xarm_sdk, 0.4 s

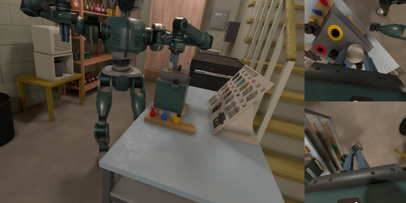R 334 -315 316, 0 0 -100, -50 -87 0, 13. L 372 240 246, 0 0 -100, -100 -1 0, 48. Base. Camera 1315 -106 433, -89 24 -39, 21 97 13
right.set_servo_cartesian([334.2, -315.1, 316.3, 180.0, 0.1, -30.0])
right.set_gripper_position(99)
left.set_servo_cartesian([372.3, 240.4, 246.0, -179.9, -0.2, -89.3])
left.set_gripper_position(367)
base.move(0.0, 0.0, 0.0)

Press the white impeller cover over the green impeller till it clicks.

right.set_servo_cartesian([334.9, -314.6, 316.2, 179.9, 0.1, -30.0])
left.set_servo_cartesian([372.3, 240.7, 228.5, -180.1, -0.1, -89.3])
left.set_gripper_position(285)
base.move(0.1, 0.1, 0.0)
